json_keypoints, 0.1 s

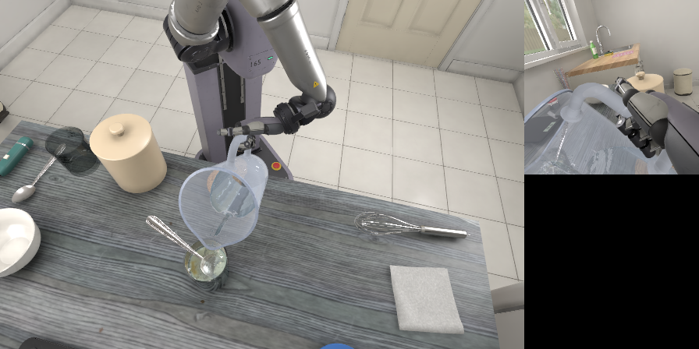R 387 -219 207, 50 -76 -42, -82 -57 6, 0, tips 46 84 66, 19 35 49, 5 37 44, -10 36 42. Camera 678 -364 684, -43 30 -85, 52 85 4
{"arm": {"points": [327.2, -128.2, 257.2, 395.2, -213.5, 206.1, 378.8, -224.9, 207.4], "thumb": [45.9, 84.2, 65.7], "index": [19.3, 35.2, 49.4], "middle": [4.7, 36.7, 44.1], "ring": [-10.2, 35.7, 42.2]}}

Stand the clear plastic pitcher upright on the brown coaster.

{"arm": {"points": [320.8, -122.0, 251.6, 391.1, -209.8, 208.7, 374.7, -221.2, 209.7], "thumb": [46.4, 83.9, 66.0], "index": [19.0, 36.7, 48.1], "middle": [4.5, 40.0, 44.1], "ring": [-10.5, 37.9, 40.5]}}
